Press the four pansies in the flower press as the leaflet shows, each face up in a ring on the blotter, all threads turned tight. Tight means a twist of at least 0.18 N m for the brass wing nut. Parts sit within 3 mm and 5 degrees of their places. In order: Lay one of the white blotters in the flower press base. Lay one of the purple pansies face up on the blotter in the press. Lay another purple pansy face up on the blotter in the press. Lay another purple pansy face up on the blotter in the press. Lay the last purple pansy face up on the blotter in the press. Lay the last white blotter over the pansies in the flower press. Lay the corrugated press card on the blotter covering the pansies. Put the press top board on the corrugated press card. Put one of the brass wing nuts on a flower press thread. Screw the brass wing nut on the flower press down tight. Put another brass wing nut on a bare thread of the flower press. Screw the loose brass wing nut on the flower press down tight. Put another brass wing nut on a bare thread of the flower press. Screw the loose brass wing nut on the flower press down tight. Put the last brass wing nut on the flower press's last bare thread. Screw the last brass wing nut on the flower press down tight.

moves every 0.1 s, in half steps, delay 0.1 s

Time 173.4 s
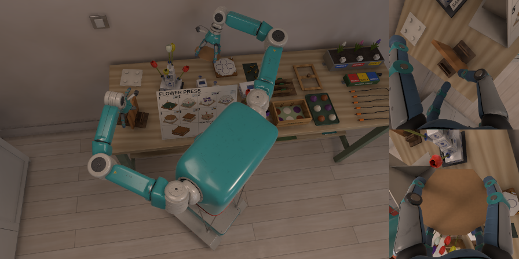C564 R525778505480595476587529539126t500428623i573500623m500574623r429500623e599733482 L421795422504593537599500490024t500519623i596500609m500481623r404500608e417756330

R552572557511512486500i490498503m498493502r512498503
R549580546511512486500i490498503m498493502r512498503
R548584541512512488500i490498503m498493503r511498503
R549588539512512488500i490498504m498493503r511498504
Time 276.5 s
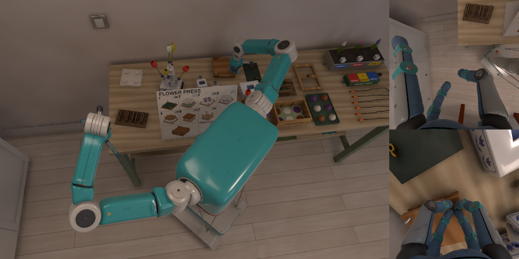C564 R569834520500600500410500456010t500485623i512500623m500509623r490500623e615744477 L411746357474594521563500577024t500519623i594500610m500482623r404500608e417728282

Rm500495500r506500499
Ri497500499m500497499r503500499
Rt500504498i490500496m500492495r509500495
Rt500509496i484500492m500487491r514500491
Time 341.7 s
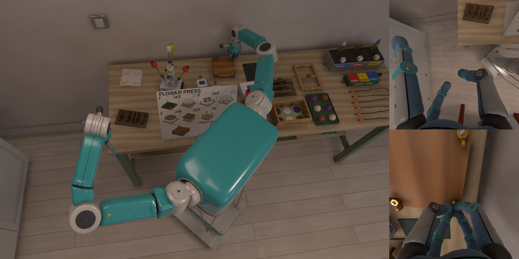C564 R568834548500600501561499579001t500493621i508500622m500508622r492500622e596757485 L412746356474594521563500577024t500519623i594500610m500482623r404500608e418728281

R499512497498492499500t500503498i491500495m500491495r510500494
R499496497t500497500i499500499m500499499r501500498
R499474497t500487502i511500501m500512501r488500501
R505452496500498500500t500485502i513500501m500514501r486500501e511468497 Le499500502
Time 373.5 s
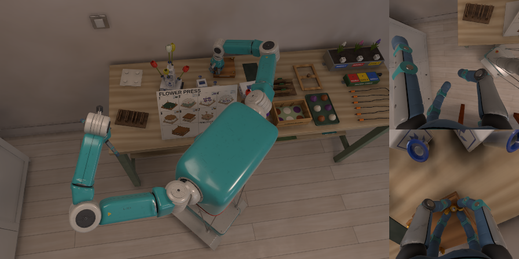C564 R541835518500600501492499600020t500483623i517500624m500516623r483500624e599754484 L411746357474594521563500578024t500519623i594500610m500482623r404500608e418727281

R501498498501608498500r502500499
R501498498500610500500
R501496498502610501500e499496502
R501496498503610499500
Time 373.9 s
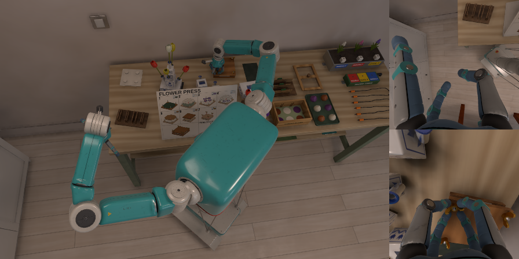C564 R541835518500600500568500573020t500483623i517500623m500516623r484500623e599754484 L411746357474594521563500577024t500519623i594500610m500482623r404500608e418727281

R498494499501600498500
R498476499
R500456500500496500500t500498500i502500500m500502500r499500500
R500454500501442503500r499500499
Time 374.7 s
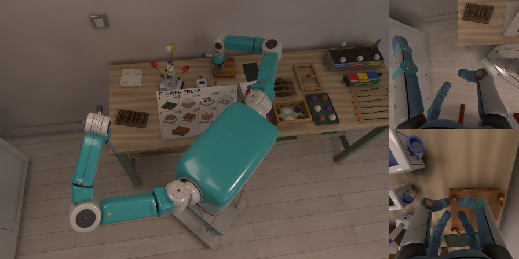C564 R541826518501600500554499584024t500481623i519500623m500518623r482500623e600750484 L412746357474594521563500578024t500519623i594500610m500482623r404500608e418727281

R503496499497386501500
R503498499497386501500
R501498498499386502500
R500498500499386502500
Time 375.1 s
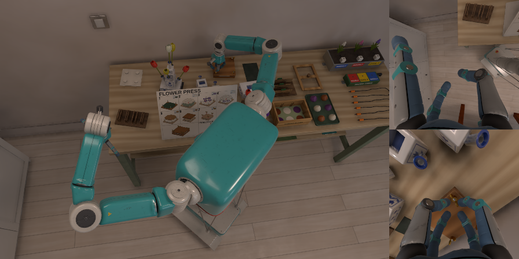C564 R541826518500600500482500598024t500481623i519500623m500518623r482500623e601750484 L412746357474594521563500577024t500519623i594500610m500482623r404500608e418727281

R500498500500388500500e497498501
R501498498500386500500
R501496498499386502500
R503498499499386502500
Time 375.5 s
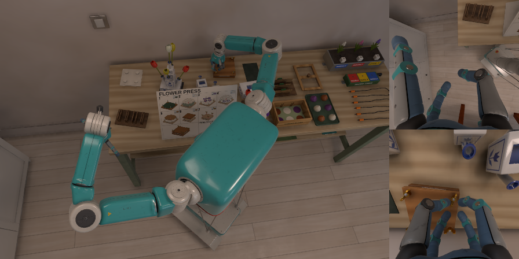C564 R540826518500600500414500551024t500481623i519500623m500518623r482500623e601750484 L411746357474594521563500577024t500519623i594500610m500482623r404500608e418727281

R503498499500386500500
R500498500500386500500
R500498500499394502500
R501498498499434502500
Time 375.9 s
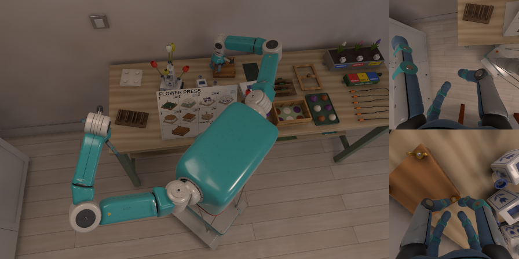C564 R540826518500600500409500459024t500481623i519500623m500518623r482500623e601751484 L411746357474594521563500577024t500519623i594500610m500482623r404500608e418727281

hold
hold
R500496500501500498500
Re495496501
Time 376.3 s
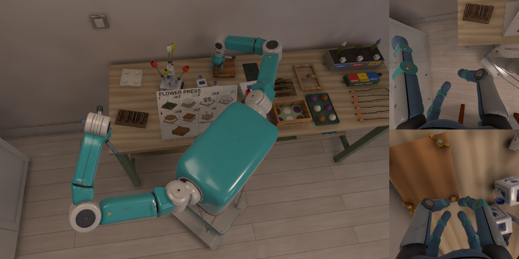C564 R541826518499600500418499442024t500481623i519500623m500518623r482500623e601752484 L411746357474594521563500578024t500519623i594500610m500482623r404500608e418727281

hold
hold
hold
R503516499t500501499i498500499m500498499r502500499
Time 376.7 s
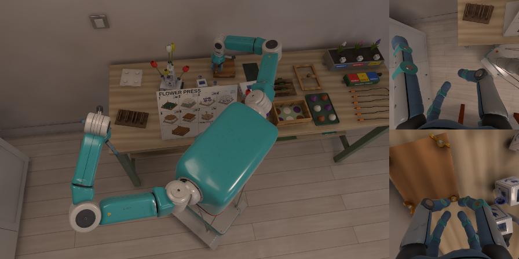C564 R540826518500600500418500442024t500481623i519500623m500518623r482500623e601751484 L411746357474594521563500578024t500519623i594500610m500482623r404500608e418727281

R502534501t500505498i492500497m500493497r507500497
R502538501t500501500i498500500m500499500r501500500
R502530501t500503499i495500498m500495498r505500498
R501516498t500500502i500500502m500500502r500500502
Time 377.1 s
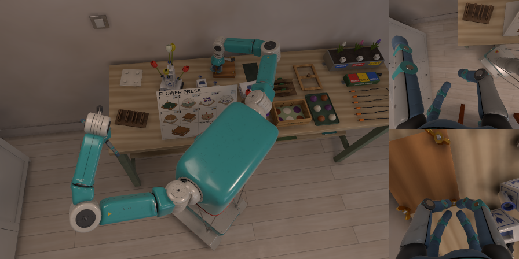C564 R541832519500600500418500442017t500484622i514500622m500515622r486500621e600754484 L411746357474594521563500577024t500519623i594500610m500482623r404500608e418727281

Rt500503501i497500501m500498501r502500501
Rt500503501m500498501r502500501
Rt500505500i495500500m500496500r504500500
Rt500505500i495500500m500496500r504500500
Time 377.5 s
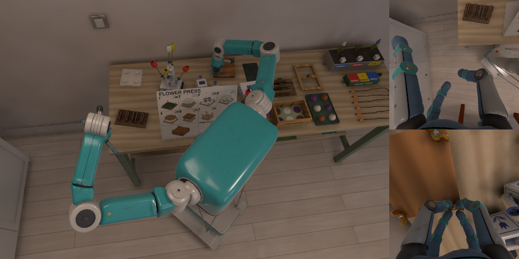C564 R541834519500600500418500442014t500486623i513500623m500514623r487500623e600755484 L411746357474594521563500577024t500519623i594500610m500482623r404500608e418727281

Rt500505500i499500500m500496500r504500500
Rt500500499i501500499m500495500r504500500
Rt500504498i493500497m500495498r504500498
Rt500509495i486500493m500490494r510500494
R501502498i487500494r509500494
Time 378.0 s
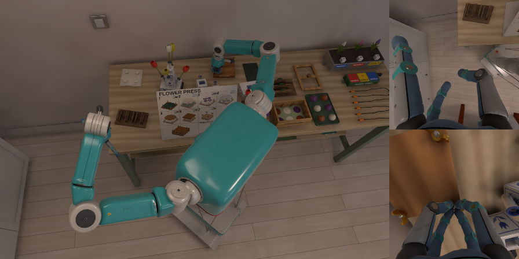C564 R541834519500600500418500442007t500489624i511500623m500510624r491500623e600755484 L411746357474594521563500577024t500519623i594500610m500482623r404500608e418727281

R500512500t500506497i491500495m500494496r506500496
R500524500499506502500t500504498i490500495m500493496r508500496
R500526500500540500500t500505497i489500494m500491495r509500495
R500524500498578499500i488500494m500490494r510500494
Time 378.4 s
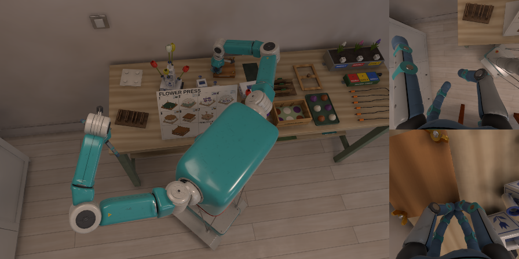C564 R541834518499600501417500444001t500493622i508500622m500508622r492500622e600755484 L412746356474594521563500577024t500519623i594500610m500482623r404500608e418727281

R500524500498594499500t500506496i486500493m500489493r512500493e495504501
R500524500498598499500t500507496i485500492m500488493r513500493
R500524500498600499500t500508495i484500491m500487492r514500492
R500524500498600499500
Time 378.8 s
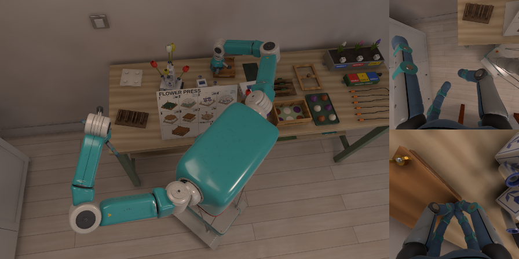C564 R541834519499600501401499514001t500493621i508500622m500508622r492500622e599755484 L412746356474594521563500577024t500519623i594500610m500482623r404500608e418727281

R500524500500598500500
R500524500501598498500
R500524500499600497500
R500524500498600499500e495506501
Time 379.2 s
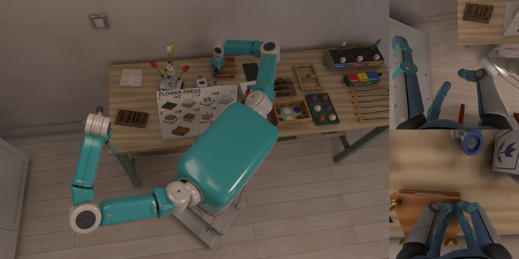C564 R541834519500600501429499570001t500493621i508500622m500508622r492500622e599755484 L412746356474594521563500577024t500519623i594500610m500482623r404500608e418727281

R500524500500600500500e495504501
R500524500500592500500e495506501
R500524500498558499500
hold
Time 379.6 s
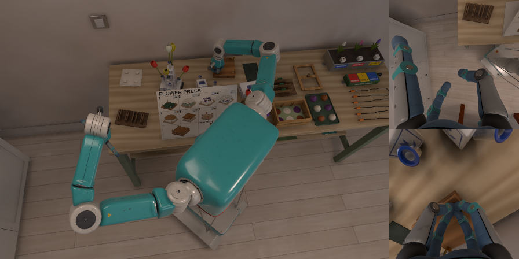C564 R541834519500600501493499600001t500493621i508500622m500508622r492500622e599754484 L412745356474594521563500577024t500519623i594500610m500482623r404500608e418727281

hold
hold
hold
R500524500498530499500
R500524500498558499500
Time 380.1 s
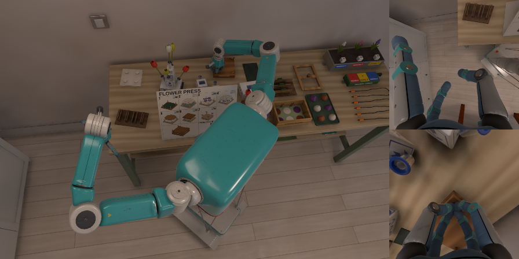C564 R541834519500600501505499600001t500493621i508500622m500508622r492500622e599754485 L412746356474594521563500577024t500519623i594500610m500482623r404500608e418727281

R500524500498568499500
R500524500500570500500
R500524500500572500500
R500524500498572499500
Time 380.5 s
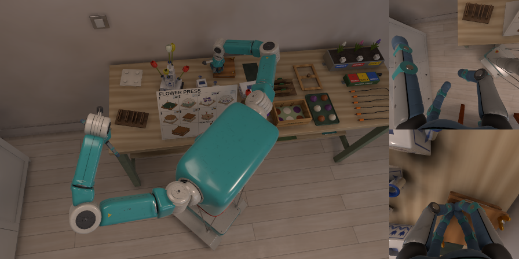C564 R541834519500600501547499588001t500493621i508500622m500508622r492500622e599755484 L412746356474594521563500578024t500519623i594500610m500482623r404500608e418727281

R500524500498570499500
R500524500498570499500
R500524500498572499500
R500524500498566499500
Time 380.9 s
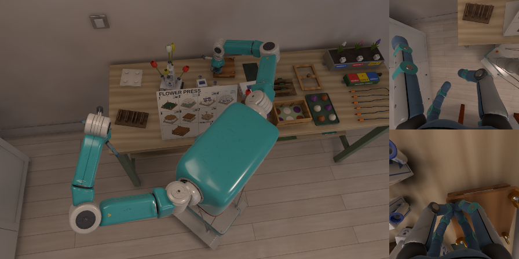C564 R541834519500600500588500547001t500493621i508500622m500508622r491500622e599755484 L412746356474594521563500577024t500519623i594500610m500482623r404500608e418727281

R500524500498542499500e495504501
hold
hold
hold
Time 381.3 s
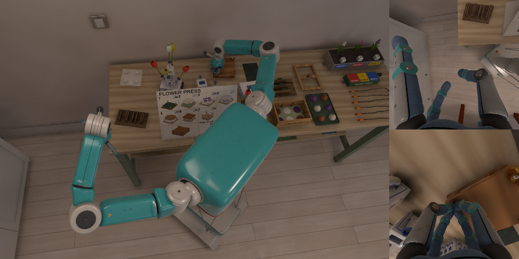C564 R541834519500600500597500525001t500494621i508500622m500508622r491500622e599754485 L412746356474594521563500578024t500519623i594500610m500482623r404500608e418728281

hold
R501524498498496499500
R501522498498492499500t500507496i485500492r514500492
R500512500498494499500t500503498i491500495m500492495r509500495
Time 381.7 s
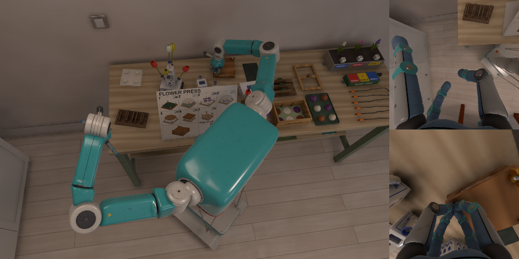C564 R541834519500600500596500527001t500494621i508500622m500508622r491500622e599754485 L412746356474594521563500577024t500519623i594500610m500482623r404500608e418727281

R501498498t500497500i499500499m500500499r501500499
R500476500500498500500t500490502i508500501m500508501r493500501
R499456502500496500500t500489502i509500501m500509501r491500501
R500450507500478500500t500492502i509500502m500509502r491500502
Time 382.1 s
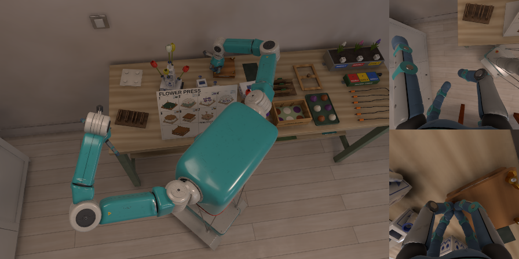C564 R540830519500600500595500530014t500486623i513500622m500513622r487500622e600752484 L411746357474594521563500577024t500519623i594500610m500482623r404500608e418728281

R502462515500454500500t500497501i504500501m500504501r496500501
R500480528499428502500
R497494536499410502500t500501500
R499502537500404500500
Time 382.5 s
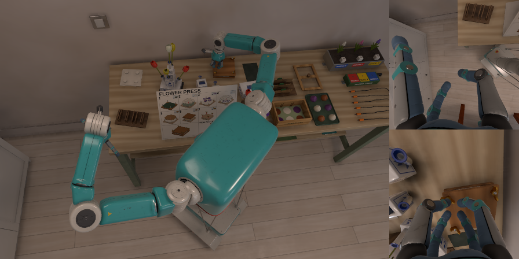C564 R540825524500600500569500572021t500483623i517500623m500517623r483500623e598752485 L411746357474594521563500577024t500519623i594500610m500482623r404500608e418727281

R501504538500402500500
R501506538499400502500e475510506
R500506539499400502500
R500504539500400500500
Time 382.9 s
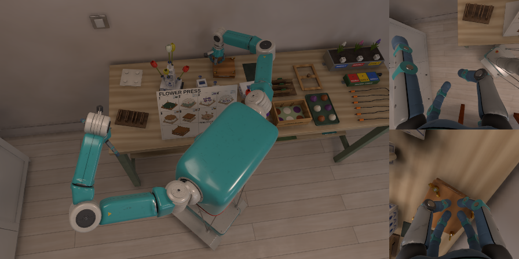C564 R540826532500600500511500599020t500483623i517500623m500517623r483500623e594754486 L412745357474594521563500577024t500519623i594500610m500482623r404500608e418727281

R499506537500400500500
R498506538499402502500
R498504538499406502500
R499504537500426500500
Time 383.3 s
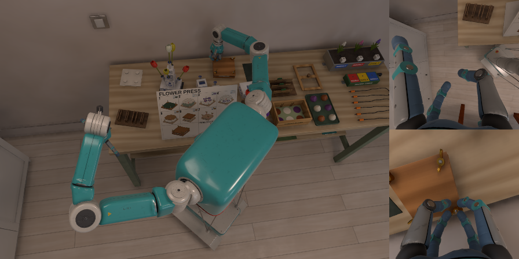C564 R540828542500600500435500576020t500483623i517500623m500517623r483500623e585760487 L411746357474594521563500577024t500519623i594500610m500482623r404500608e418727281

R499504532502452501500
R500502519502474501500
hold
hold
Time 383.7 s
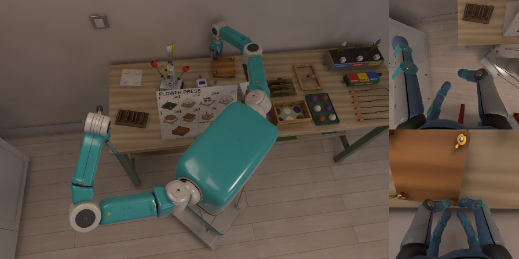C564 R539829546500600500419500559020t500483623i517500623m500517623r483500623e580762487 L411746357474594521563500577024t500519623i594500610m500482623r404500608e418727281

hold
hold
R506504501498496499500t500501500i499500500
R510510503498492499500t500504498i494500498m500495498r506500498
R506518501t500501500i498500500m500498500r502500500
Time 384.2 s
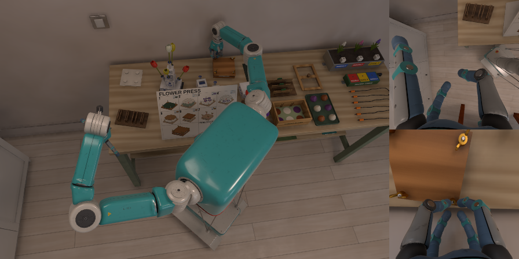C564 R540830547500600500418500557019t500484623i516500623m500517623r483500623e579763487 L411746357474594521563500577024t500519623i594500610m500482623r404500608e418727281

R503522499t500503499i495500498m500495498r505500498
R501516498t500502501i498500501m500499501r501500501
Rt500504501i496500501m500497501r503500501
Rt500504501r503500501
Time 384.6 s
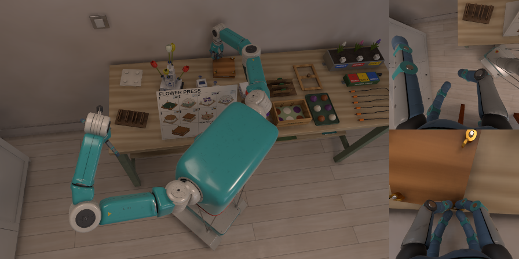C564 R540834547500600500417501556013t500487623i512500623m500513622r487500623e578765487 L411746357474594521563500577024t500519623i594500610m500482623r404500608e418727281

Rt500500499i500500499m500496500r505500500
Rt500499499i501500499m500495500r505500500
Rm500495500
Rt500502499i498500499m500499499r502500499
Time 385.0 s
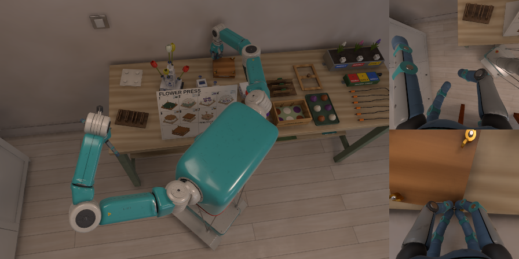C564 R540834547500600500417500556009t500487623i512500623m500510624r491500624e578765487 L411746357474594521563500577024t500519623i594500610m500482623r404500608e418727281

Rt500507497i491500496m500494496r507500495
Ri490500496m500493495r508500495
R501500498i491500496m500493496
R501510498t500505497i492500495m500492495r509500495
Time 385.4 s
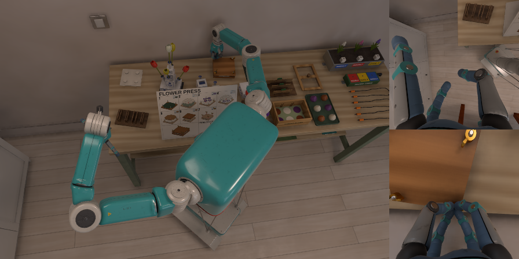C564 R540834547500600500417500556003t500492621i509500622m500508622r493500622e578765487 L411746357474594521563500577024t500519623i594500610m500482623r404500608e418727281

R501522498t500505498i491500495m500490495r510500494
R501524498500504500500t500505497i489500494m500489494r512500493
R501522498498508499500t500506497i488500494m500488493r513500493
Ri487500492m500487492r514500491
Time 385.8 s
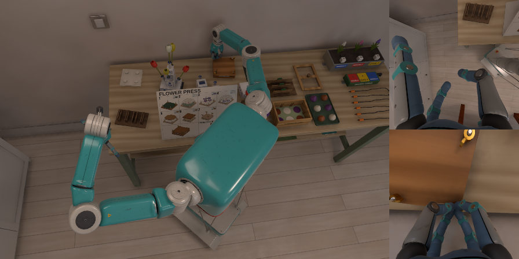C564 R540834547500600501419499558002t500493621i509500622m500508622r492500622e578765487 L412746356474594521563500577024t500519623i594500610m500482623r404500608e418727281

Rt500507496i486500492m500486492r515500491
hold
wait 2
R503522499498524499500
R503522499498544499500
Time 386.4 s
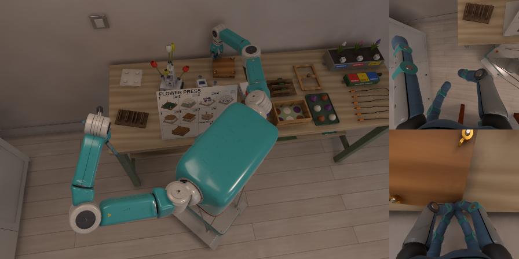C564 R540834547500600501421499561002t500493621i509500622m500508622r492500622e578765487 L412746356474594521563500578024t500519623i594500610m500482623r404500608e418727281

R502522501498534499500
hold
hold
hold
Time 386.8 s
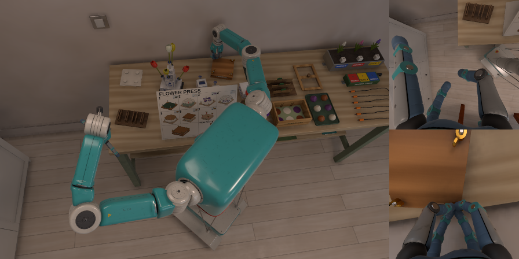C564 R540834547499600501433499575001t500493621i509500622m500508622r492500622e578765487 L412746356474594521563500577024t500519623i594500610m500482623r404500608e418727281

hold
R501522498497496498500
R501520498497490498500t500506496
R501510498498492499500t500502498i491500495m500491495r509500495
R503496499t500496501i499500499m500500499r500500499e502490504
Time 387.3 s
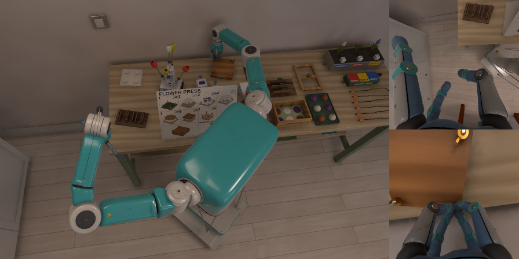C564 R540834547500600500430500572002t500493621i509500622m500508622r492500622e578765487 L412746356474594521563500577024t500519623i594500610m500482623r404500608e418727281

R501470498t500484502i514500501m500515501r485500501
R501442494t500479502i519500501m500520501r480500501
R504416477i518500501m500519501r482500501
R509406459500504500500t500493501i509500501m500509501r490500501
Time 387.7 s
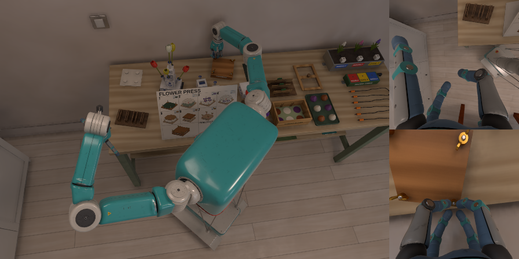C564 R540826546500600500430500571031t500476623i521500622m500521623r479500623e583758487 L411746357474594521563500577024t500519623i594500610m500482623r404500608e418727281

R512404442500506500500
R511408434502506501500r499500500
R510424445502506501500t500501500
R506448459
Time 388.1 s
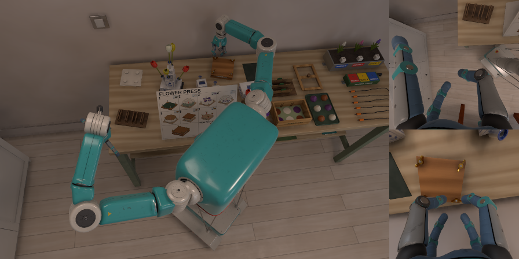C564 R542808535500600501433499574041t500473623i527500623m500527623r473500623e595748485 L411746357474594521563500577024t500519623i594500610m500482623r404500608e418727281

R503474479
hold
R501498498
hold
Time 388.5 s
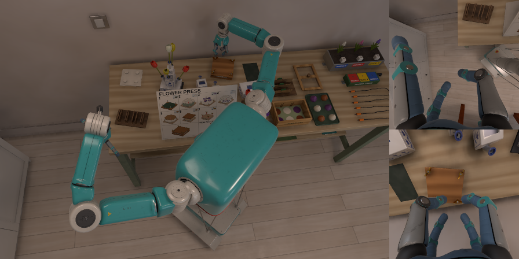C564 R543802530500600501434499575040t500473623i527500623m500527623r473500623e600744484 L411746357474594521563500577024t500519623i594500610m500482623r404500608e418727281

hold
hold
hold
hold
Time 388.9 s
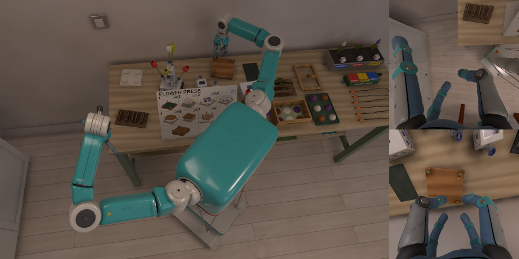C564 R543802530500600501434499575040t500473623i527500623m500527623r473500623e600745484 L411746357474594521563500577024t500519623i594500610m500482623r404500608e418727281

hold
hold
hold
hold
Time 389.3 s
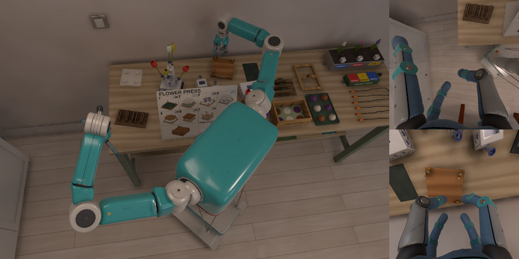C564 R543802530500600501434499575040t500473623i527500623m500527623r473500623e600745484 L411746357474594521563500577024t500519623i594500610m500482623r404500608e418727281

done
